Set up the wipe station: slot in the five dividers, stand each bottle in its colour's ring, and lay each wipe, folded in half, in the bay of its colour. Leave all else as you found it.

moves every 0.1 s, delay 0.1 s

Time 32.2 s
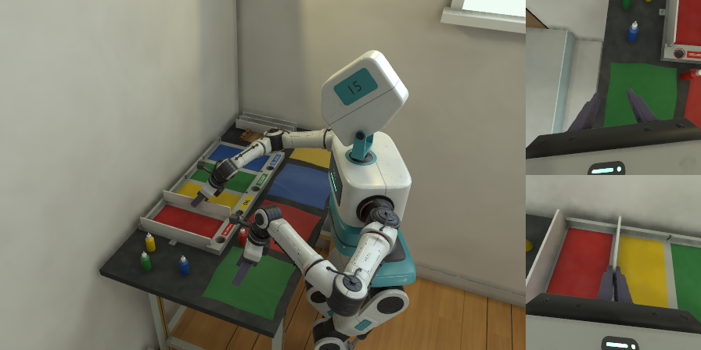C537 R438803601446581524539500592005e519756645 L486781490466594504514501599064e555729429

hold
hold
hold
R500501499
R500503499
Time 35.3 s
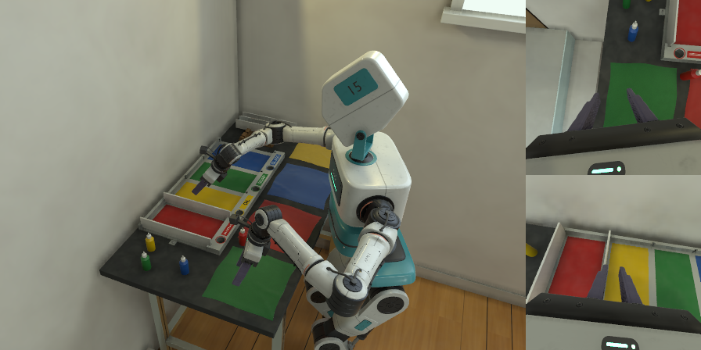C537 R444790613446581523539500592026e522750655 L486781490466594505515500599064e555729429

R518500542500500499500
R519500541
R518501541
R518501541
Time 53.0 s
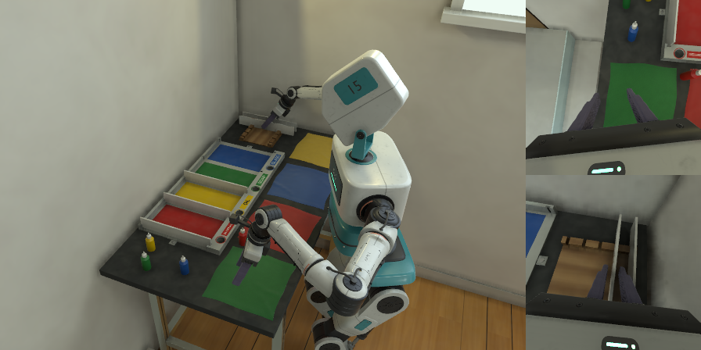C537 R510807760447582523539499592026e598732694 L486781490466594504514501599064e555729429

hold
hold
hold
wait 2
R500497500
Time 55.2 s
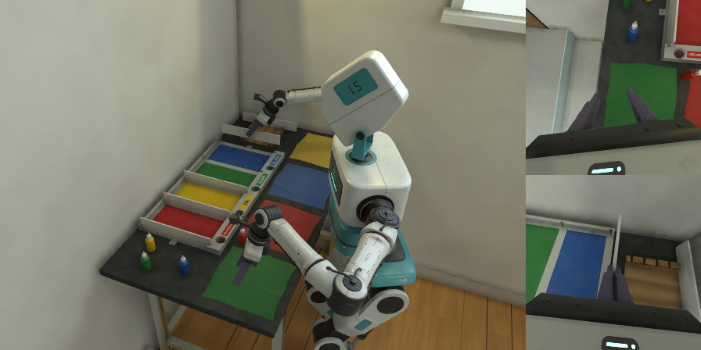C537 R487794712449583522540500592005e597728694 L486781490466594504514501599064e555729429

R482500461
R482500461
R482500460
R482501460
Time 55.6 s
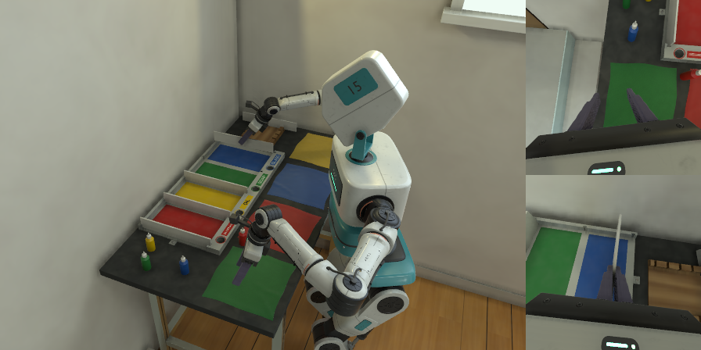C537 R480794697449583522540500592005e589732695 L486781490466594504514501599064e555729429

R482500461
R483500464
R485501468500500499500
R489506476
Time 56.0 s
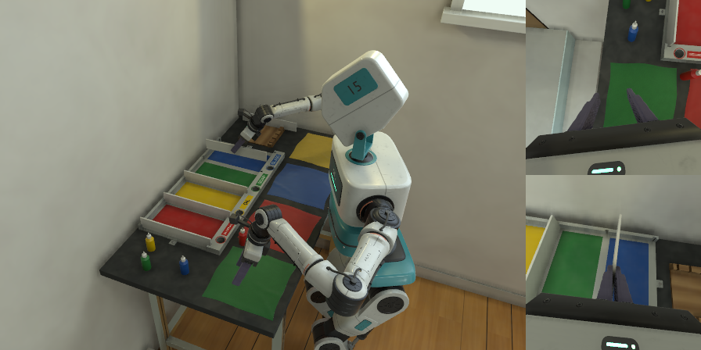C537 R472795680450584522540500592005e577739694 L486781490466594504514501599064e555729429

R493510485
R497511492499499500500
R499508497
R500504500
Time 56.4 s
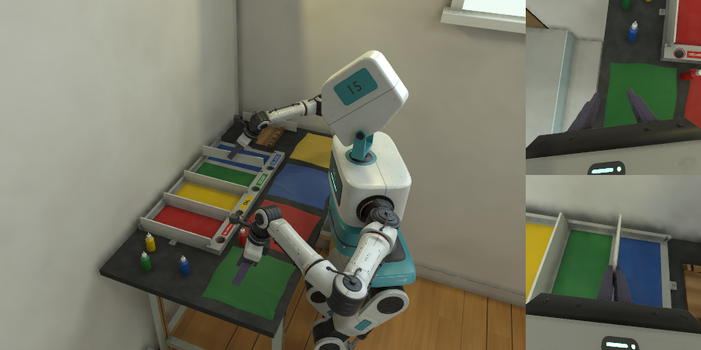C537 R471799677450584521539500592005e573741693 L486781490466594504514501599064e555729429

hold
hold
R501501500
R500503500
R500505500
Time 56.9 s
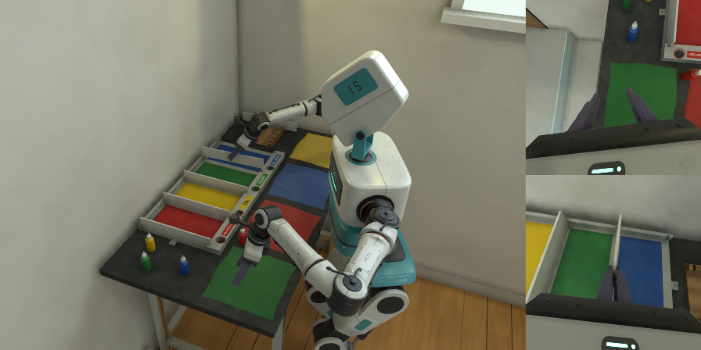C537 R471800677450584521539500592005e573741693 L486781490466594504514500599064e555729429

R500506500
R500505501
R499502501
R498500501
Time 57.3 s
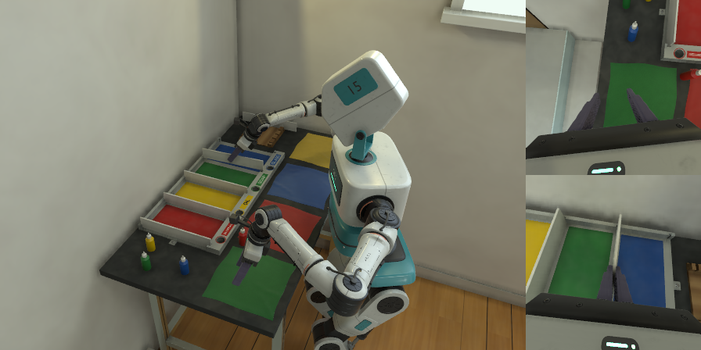C537 R470802677450584521539500592005e573741693 L486781490466594504514501599064e555729429

R497499501
R498500501
R499502500501500502500
R500504500
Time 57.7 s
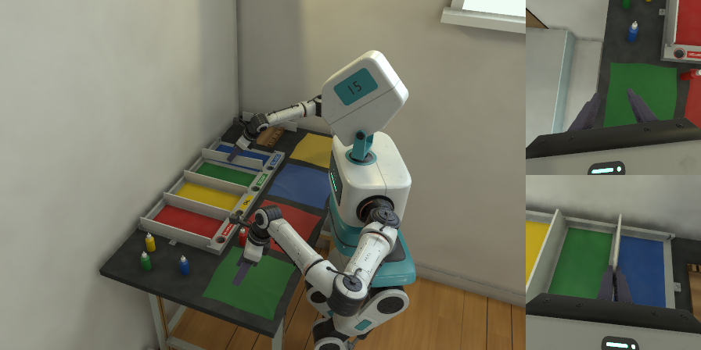C537 R470803677449583522539500592005e573742693 L486781490466594504514500599064e555729429

R500503500501500502500
R500504500501500502500
R500505500
R500506500
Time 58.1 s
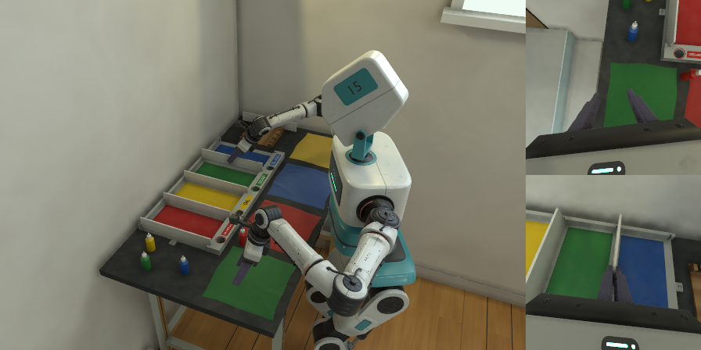C537 R470805677447581523539500592005e574742693 L486781490466594504514500599064e555729429

R500506500
R500506500
R500505500
R500504500
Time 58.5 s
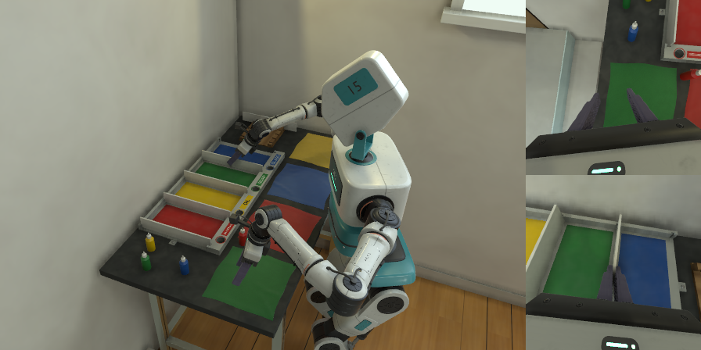C537 R470807677447582523539500592005e573742693 L486781490466594504514500599064e555729429

hold
R501502500
hold
hold
R500502500500500500521
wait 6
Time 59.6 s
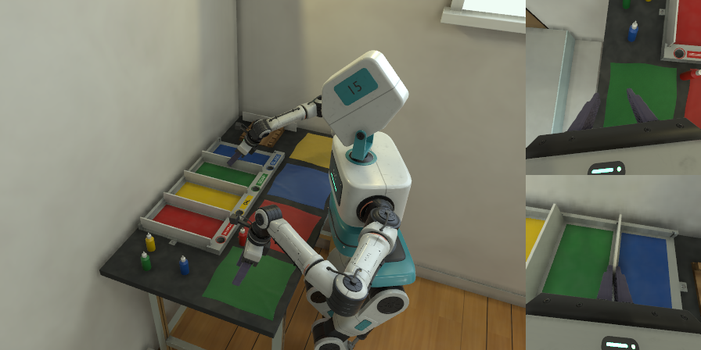C537 R470807677447582523539500592009e573742693 L486781490466594504514500599064e555729429

hold
hold
hold
R500496500
R500492500
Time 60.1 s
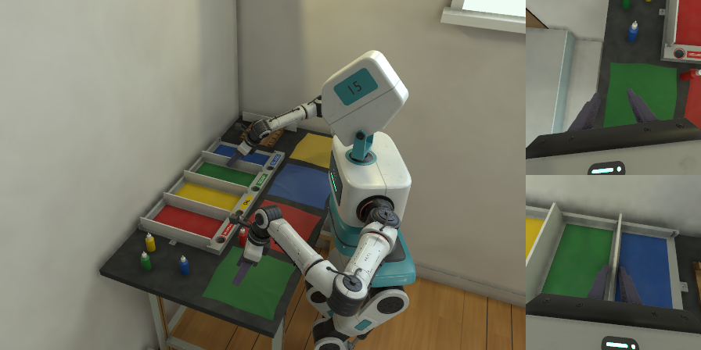C537 R470807677447582523539500592026e573742693 L486781490466594504514501599064e555729429

R500484500
R501476501
R502468504
R504466509
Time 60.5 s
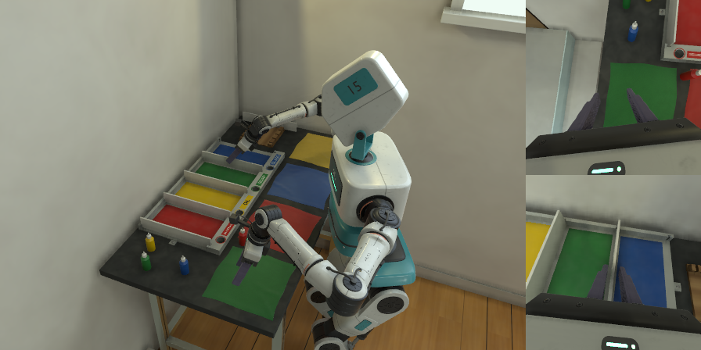C537 R470799678447582523539500592026e575740694 L486781490466594504514501599064e555729429

R509476521
R515490532501500499500
R518497537
R518499539
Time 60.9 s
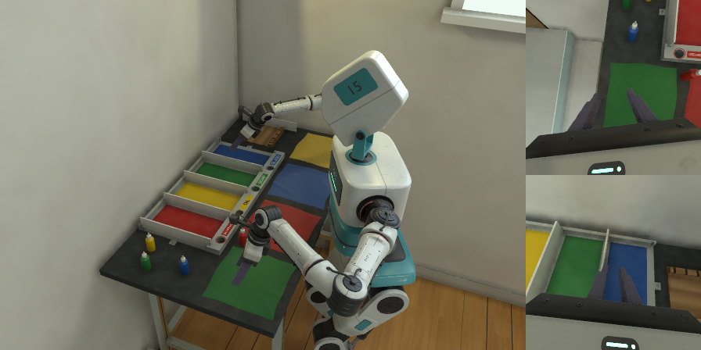C537 R476790690448582523539499592026e584734695 L486781490466594505515500599064e555729429

R518500539501500500500e526490501
R518501538
R517500538
R518501539501501499500
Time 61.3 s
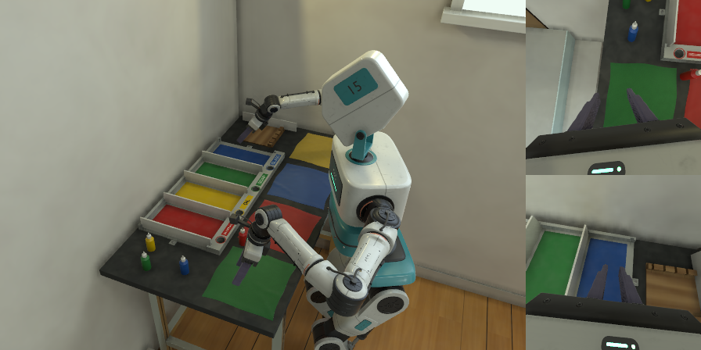C537 R485790707447582524539498592026e595730694 L486781490466594505514500599064e555729429

R518500538
R518500538501500499500
R518500538
R518500538501500500500
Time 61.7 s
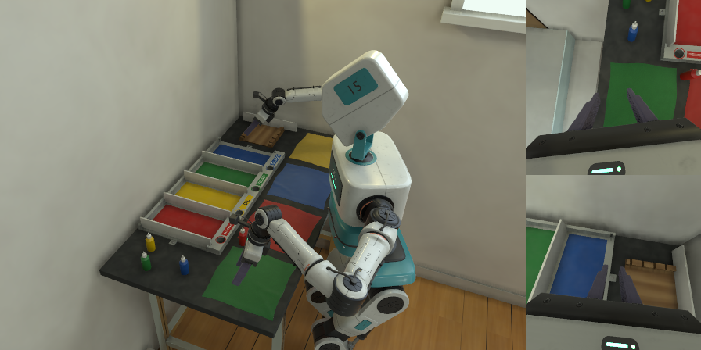C537 R492790722448582525539497592026e601727693 L486781490466594505514500599064e555729429

R518500538
R518500539501500500500
R518500538502500499500
R518500538
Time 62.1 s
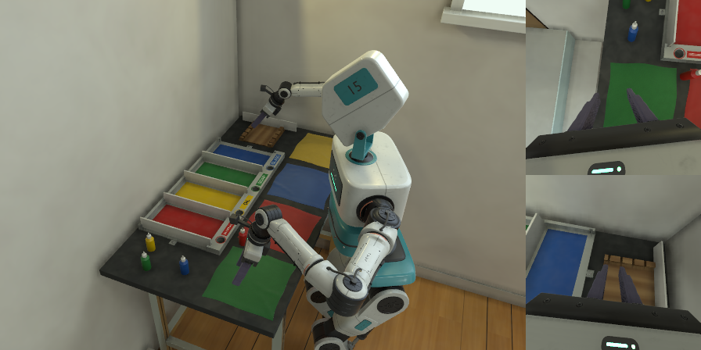C537 R500790739448582526539496592026e604726693 L486781490466594505514500599064e555729429

R518499538
R518500538
R516500536501501500500
R515501534
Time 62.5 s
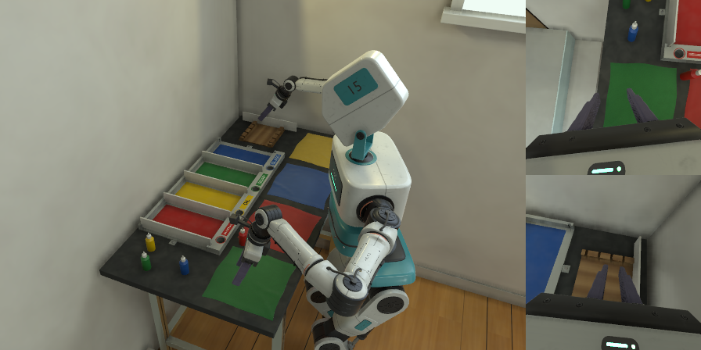C537 R509790758449582527539495592026e602728693 L486781490466594505515500599064e555729429

R513503529502500499500
R511506523
R507511515
R504513509
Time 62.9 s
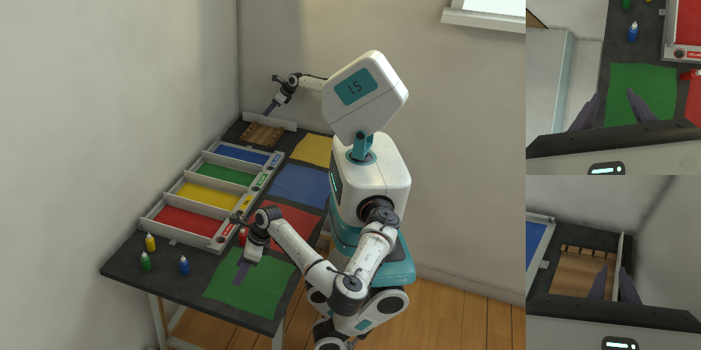C537 R514793768449582528539493592026e598730694 L486781490466594505514500599064e555729429

R502510504
R501506502
hold
hold
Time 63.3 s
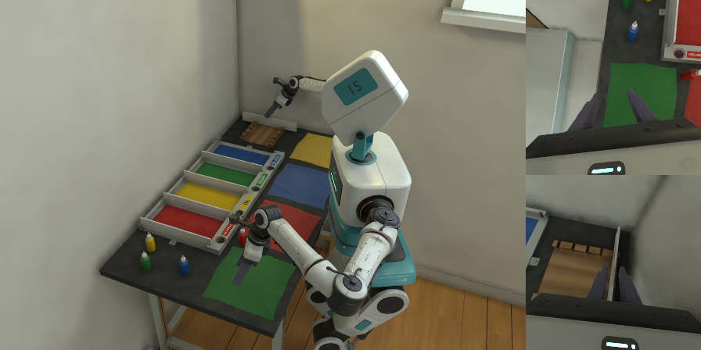C537 R514796769450582528539493592026e598731694 L486781490466594504514500599064e555729429

hold
R500502500
R500504500
R500506501
R500506501
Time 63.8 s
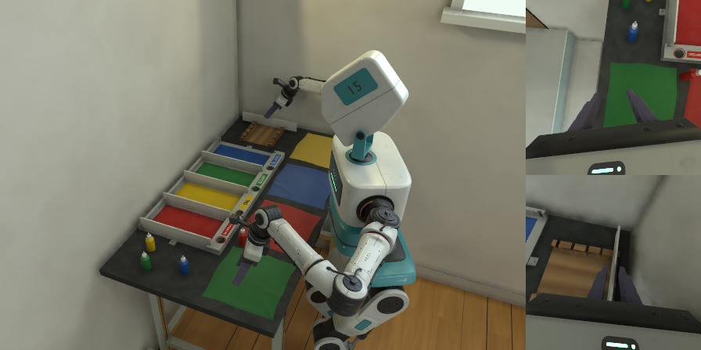C537 R514797769450582528539493592026e597731694 L486781490466594504514500599064e555729429

R500505500
R500505500
R500505500
R500506500
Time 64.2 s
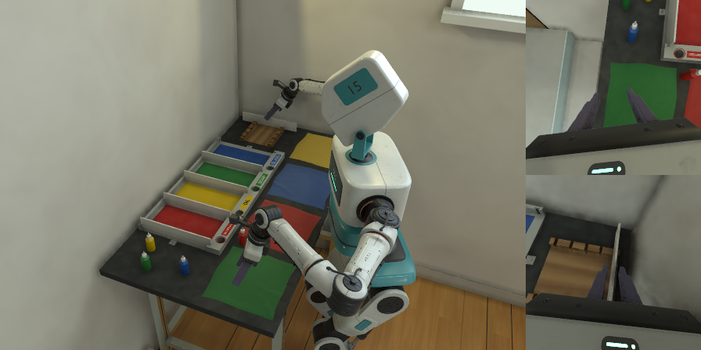C537 R515800769450582528539493592026e597732694 L486781490466594504514500599064e555729429

R500506501
R500505501
R500505500
R501505500
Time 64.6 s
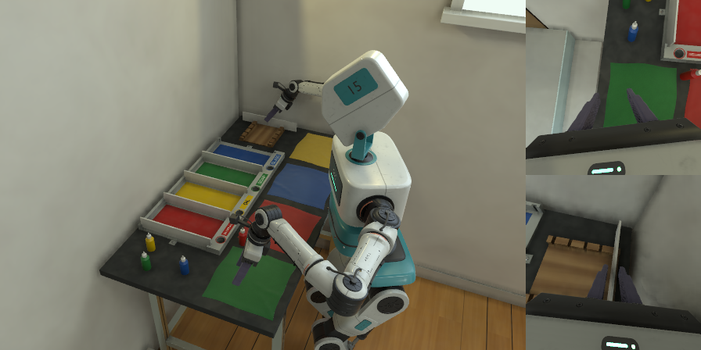C537 R514802770450582528539493592026e596732694 L486781490466594504514500599064e555729429

R501506501
R500506501
R500505501
R500505500
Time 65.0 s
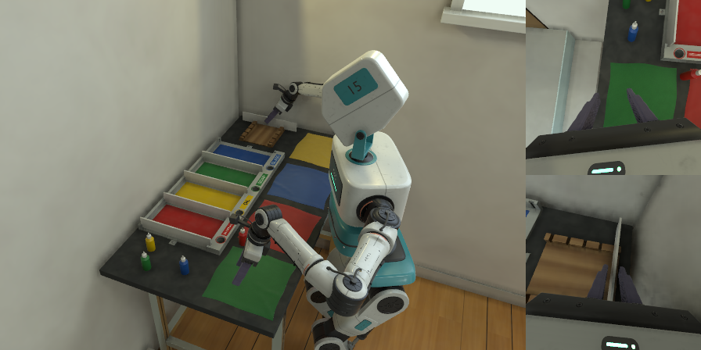C537 R515805770450582528539493592026e595733694 L486781490466594504514500599064e555729429

R500505500
R500505500
R500503500
hold
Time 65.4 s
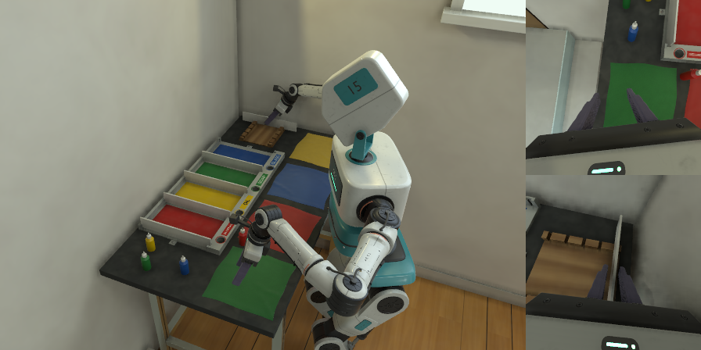C537 R515807770450582528539493592026e595733694 L486781490466594504514500599064e555729429

hold
R500500500500500500474
hold
hold
hold
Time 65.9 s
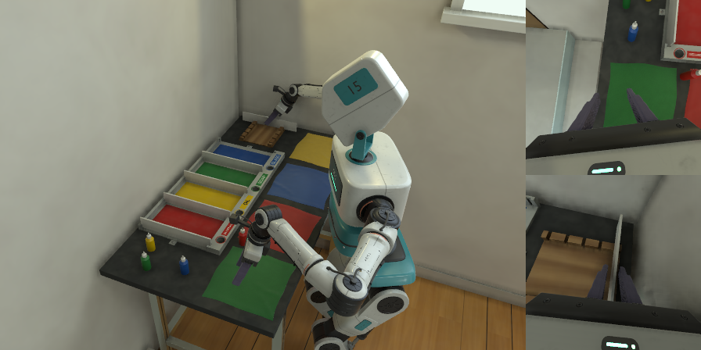C537 R515807770450582528539493592007e595733694 L486781490466594504514501599064e555729429

hold
hold
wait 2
R500497500
R500493500
